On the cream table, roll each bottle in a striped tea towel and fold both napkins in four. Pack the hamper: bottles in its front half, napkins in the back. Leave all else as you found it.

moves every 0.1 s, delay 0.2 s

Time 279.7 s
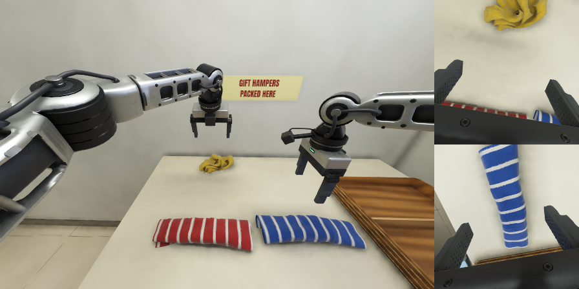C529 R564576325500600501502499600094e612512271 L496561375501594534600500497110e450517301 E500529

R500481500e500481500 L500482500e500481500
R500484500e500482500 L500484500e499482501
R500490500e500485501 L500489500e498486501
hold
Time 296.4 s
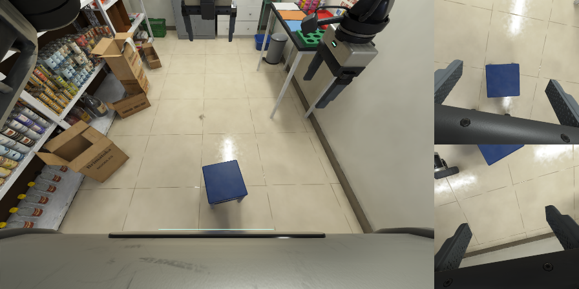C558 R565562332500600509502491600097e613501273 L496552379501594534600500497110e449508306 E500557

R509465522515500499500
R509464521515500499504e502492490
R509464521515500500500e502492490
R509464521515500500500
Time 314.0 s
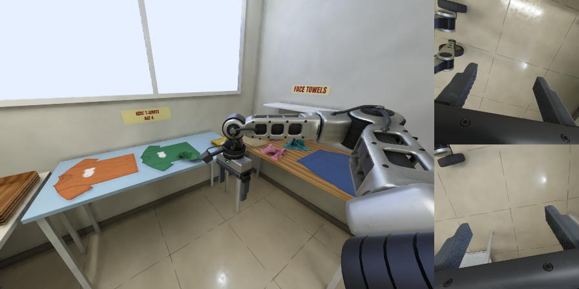C523 R495585346500600501429499571096e567526336 L405586259500600500427500569075e389520190 E453522

hold
hold
hold
hold
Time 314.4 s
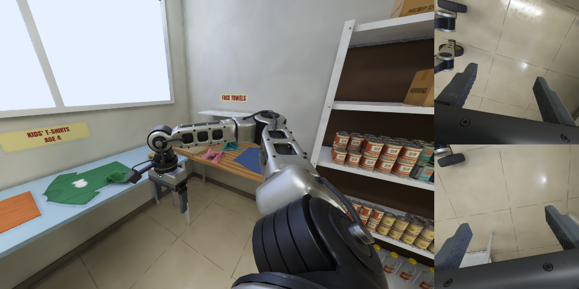C521 R462586340499600501413499549096e534527350 L399587232500600500411500546075e403521160 E438520

hold
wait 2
E510505
E534517
E566533
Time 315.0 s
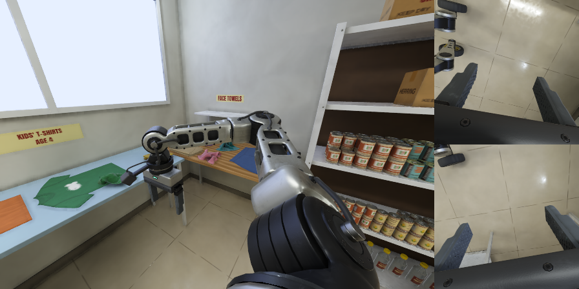C521 R462586340499600501413499549096e534527349 L399586232500600500411500546075e403521160 E438520

E599549
E625562
E640570
E642571
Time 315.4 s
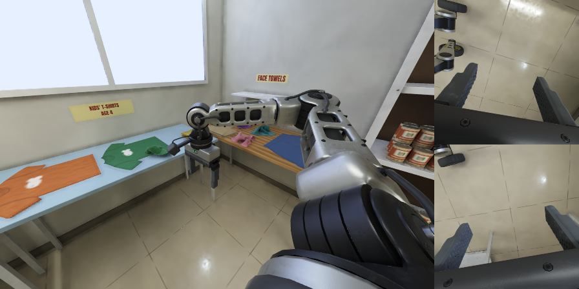C531 R506582347500600501436499577096e576523330 L408582268500600500434500575075e386517200 E459531

E630565
E607553
E574537
hold
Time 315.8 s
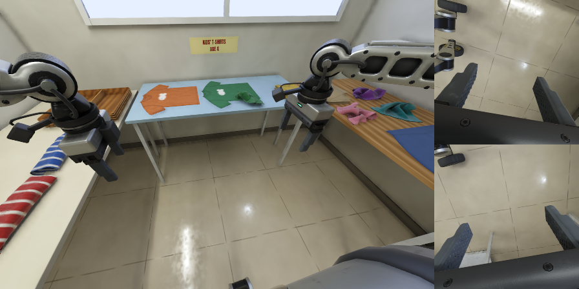C548 R571576326500600501489499599096e620517274 L446576315500600500486500599075e390511270 E492548

hold
hold
hold
hold
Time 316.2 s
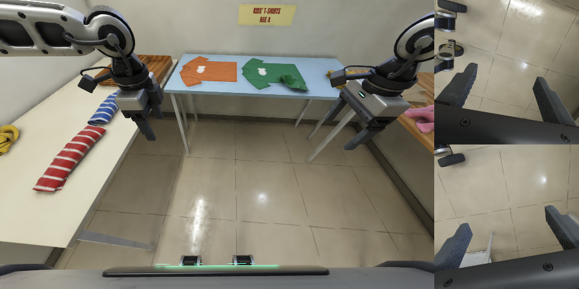C552 R583574317500600501503499600096e625515257 L458574322500600500500500600075e397509285 E500552

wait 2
B500500497
B500500489
B500500477
L501500500 B500500465
R501500499 B500500453
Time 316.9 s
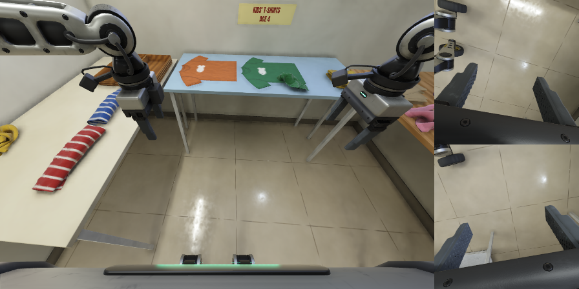C552 R584574317501600501503499600096e626515256 L458574322500600500500500600075e398509287 E500552

R501500499 L501500500 B500500443
B500500436
R501500500 L501500500 B500500431
B500500427
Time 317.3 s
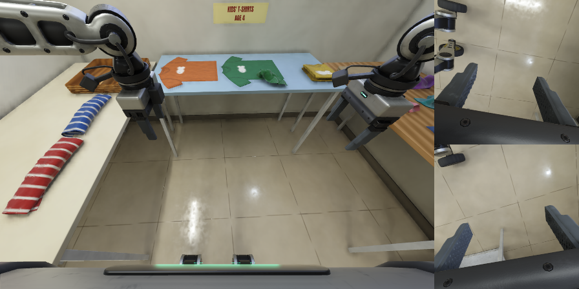C552 R584574316500600501503499600096e626515254 L458574322500600500500500600075e399509288 E500552

B500500425
B500500426
B500500430
B500500436
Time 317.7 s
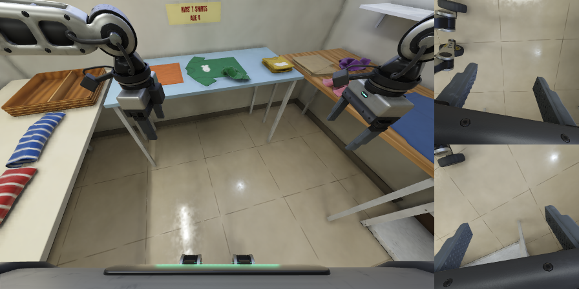C552 R584574316500600501503499600096e626515253 L459574322500600500500500600075e399509289 E500552

B500500444
B500500453
R499500500 L499500500 B500500464
B500500476
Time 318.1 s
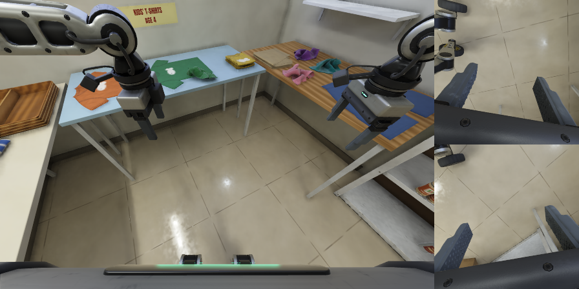C552 R584574316500600501503499600096e626515255 L459574322500600500500500600075e398509287 E500552

B500500488
R499500501 L499500500 B502500497
B506500501
B513500501
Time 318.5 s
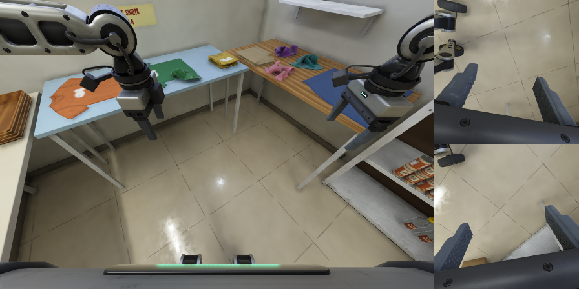C552 R584574316500600501503499600096e625515257 L458574322500600500500500600075e397509286 E500552

B519500501
B525500501
B530500500
B536500500
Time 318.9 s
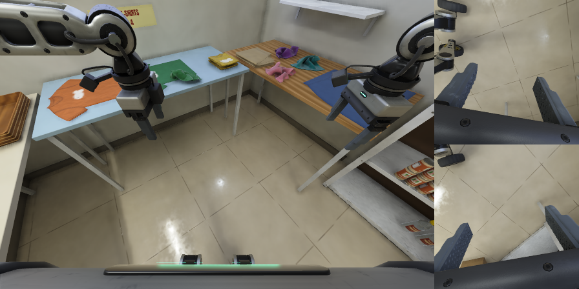C552 R584574317500600501503499600096e625515259 L458574322500600500500500600075e397509287 E500552

B541500501
B545500501
B550500501
B554500501
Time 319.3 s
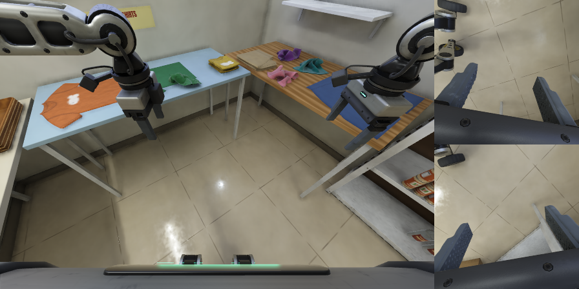C552 R584574317500600501503499600096e625515260 L458574322500600500500500600075e397509288 E500552

B558500502
B561500502
B564500501
B567500501
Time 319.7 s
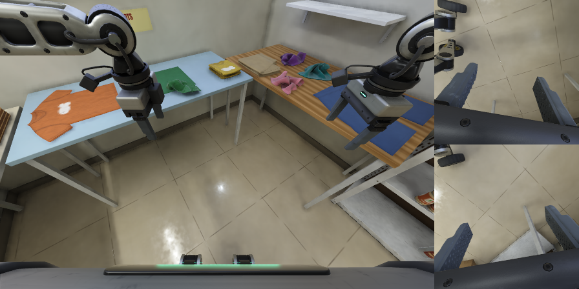C552 R584574317500600501503499600096e625515261 L458574322500600500500500600075e397509289 E500552

B569500502
B571500502
B572500501
B572500501
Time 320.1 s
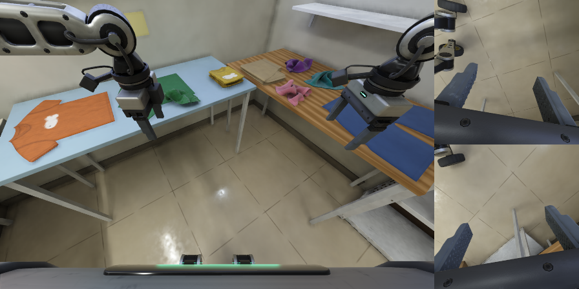C552 R584574317500600501503499600096e625515261 L458574322500600500500500600075e397509290 E500552

B572501502
B572501502
B571500502
B570500502
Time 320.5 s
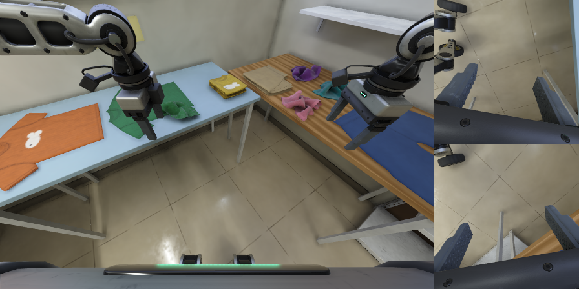C552 R584574317500600501503499600096e625515261 L458574322500600500500500600075e397509290 E500552

B568500501
B565500501
B562500502
B560500502
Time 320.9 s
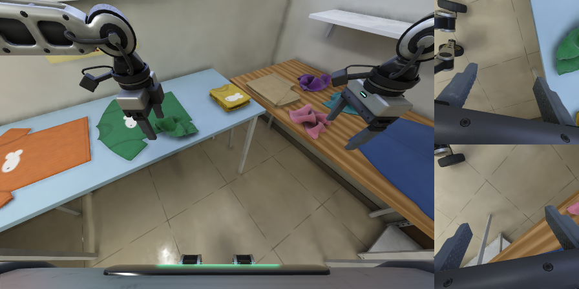C552 R584574317501600501503499600096e625515261 L458575322500600500500500600075e397509289 E500552

B556500501
B552500501
B547500501
B543500501
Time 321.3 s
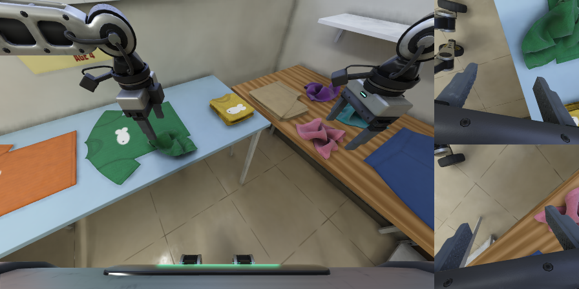C552 R584574316500600501503499600096e625515260 L458575322500600500500500600075e397509288 E500552

B538500501
B532500501
B526500501
B521500500
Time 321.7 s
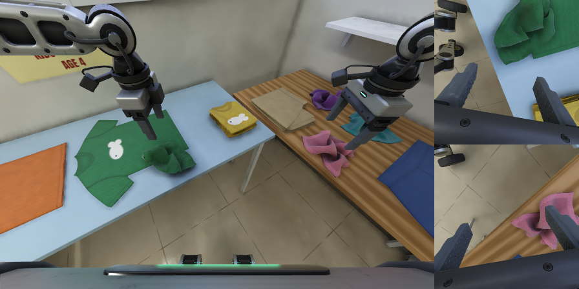C552 R584574316500600501503499600096e625515259 L458575322500600500500500600075e397509287 E500552

B516500500
B510500500
B504500501
B500500507
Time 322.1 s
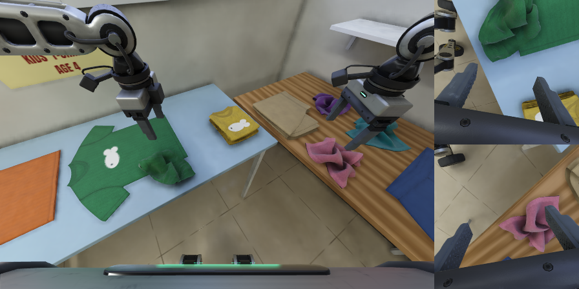C552 R584574316500600501503499600096e625515257 L458575322500600500500500600075e397509286 E500552

B499500520
R499500500 L499500500 B500500534
L498500500 B500500547
R499500501 B500500557
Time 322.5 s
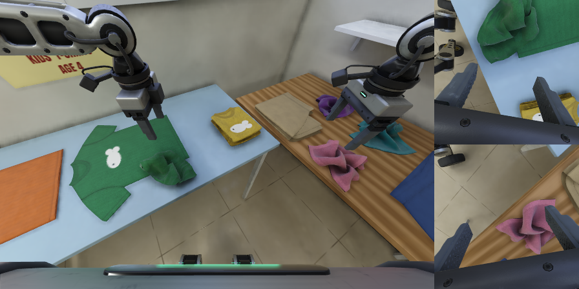C552 R584574317500600501503499600096e624515260 L458574322500600500500500600075e395509284 E500552

B500500565
B501500570
R499500501 B501500572
B500500571
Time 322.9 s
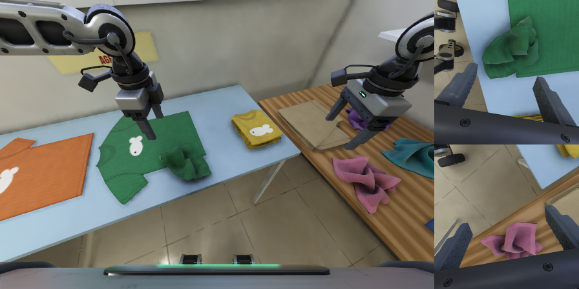C552 R583574317500600501503499600096e624515261 L458574322500600500500500600075e395509282 E500552

B500500568
L500500499 B500500561
B500500551
R501500499 B500500540
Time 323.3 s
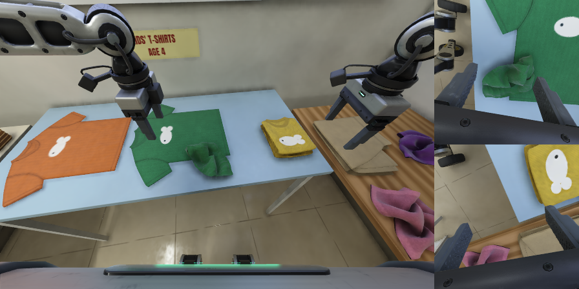C552 R583574317501600501503499600096e624515261 L458574322501600500500500600075e395509283 E500552

B500500527
L501500500 B500500513
R501500499 L502500501
hold
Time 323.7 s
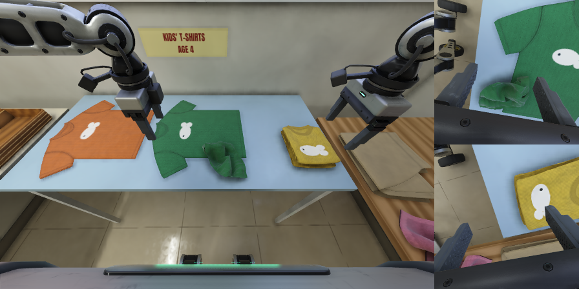C552 R583574317501600501503499600096e625515258 L458574322501600500500500600075e396509285 E500552

R501500500 L500500500
hold
hold
hold
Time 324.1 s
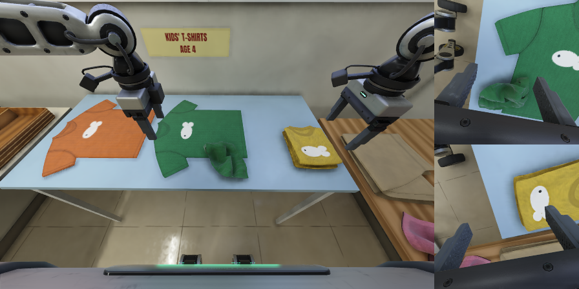C552 R584574317500600501503499600096e625515257 L458574322500600500500500600075e397509286 E500552

hold
B500500502
B500500507
B500500513
B500500519
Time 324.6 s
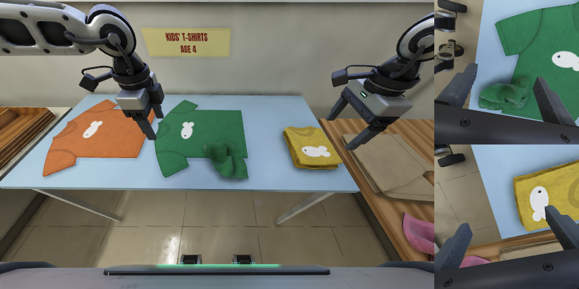C552 R584574317500600501503499600096e625515257 L458574322500600500500500600075e397509286 E500552

B500500525
B500500531
R499500501 L499500500 B500500537
B500500543
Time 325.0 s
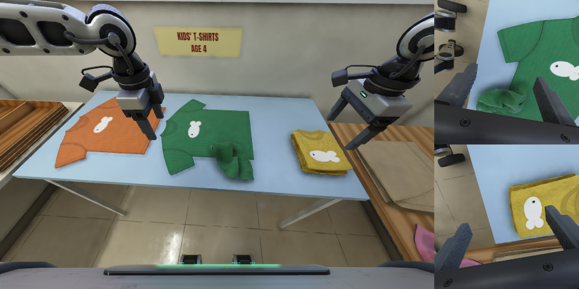C552 R584574317500600501503499600096e625515257 L458574322500600500500500600075e397509286 E500552

B500500548
B500500552
B500500557
B500500562
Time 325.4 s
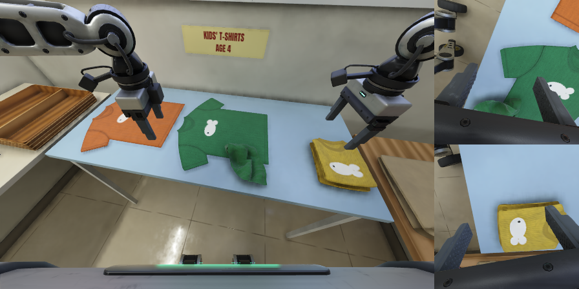C552 R583574317500600501503499600096e625515258 L458574322500600500500500600075e396509285 E500552

B500500566
B500500569
L499500499 B500500573
R499500500 B500500576
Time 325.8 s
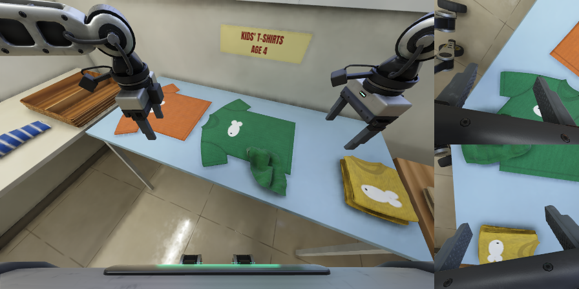C552 R583574317501600501503499600096e625515258 L458574322500600500500500600075e396509285 E500552

B500500578
B500500580
B500500581
B500500583
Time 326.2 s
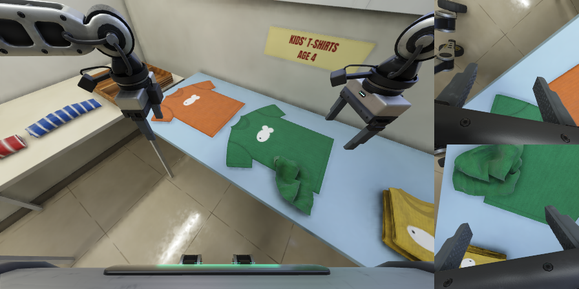C552 R583574317501600501503499600096e625515258 L458574322500600500500500600075e396509285 E500552

B500500584
B500500584
B500500583
B500500582
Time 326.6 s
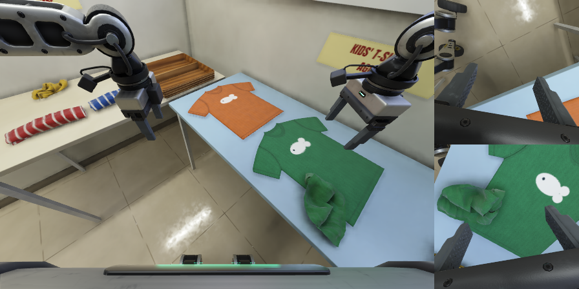C552 R583574317501600501503499600096e625515258 L458574322500600500500500600075e396509285 E500552

B500500581
B500500580
B500500578
B500500576
